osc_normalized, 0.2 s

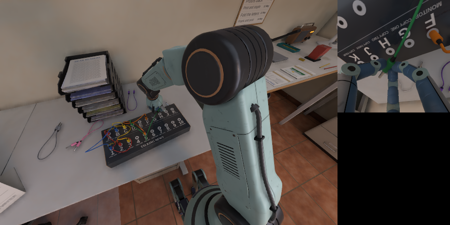R 508 96 851, 21 -14 -97, 78 63 8, 6, tips 0 -22 146, 5 2 147, -5 1 147. Base. Camera 54 184 1393, 58 -21 -79, -34 -94 0

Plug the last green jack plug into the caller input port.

[0.001, 0.007, 0.343, 0.030, 0.047, -0.029, 0.84, 0.000, -0.014, 0.012, 0.016, 0.008, 0.014, -0.014, 0.007, 0.012, 0.000, 0.000, 0.000]
